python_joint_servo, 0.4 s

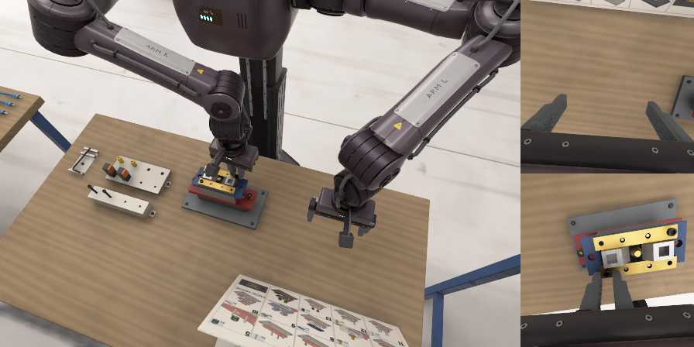R joints 99 -6 -115 98 -64 5 17, 350 84 150, 1 0 -100, -8 -100 0, 14. L joints 111 69 -129 108 -70 1 -53, 423 361 172, 0 0 -100, 1 -100 0, 110. Torso joints 872. Base. Camera 709 287 857, -46 -18 -87, -31 95 -3
right.servo_j([1.723, -0.107, -2.002, 1.702, -1.113, 0.085, 0.303])
right.gripper.move(0.014)
left.servo_j([1.942, 1.201, -2.246, 1.881, -1.219, 0.025, -0.925])
left.gripper.move(0.110)
torso.move(0.872)
base.move(0.000, 0.000, 0.000)

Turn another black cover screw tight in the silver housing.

right.servo_j([1.779, -0.120, -2.048, 1.722, -1.049, 0.125, -0.038])
right.gripper.move(0.000)
left.servo_j([1.945, 1.202, -2.245, 1.882, -1.222, 0.026, -0.924])
torso.move(0.871)
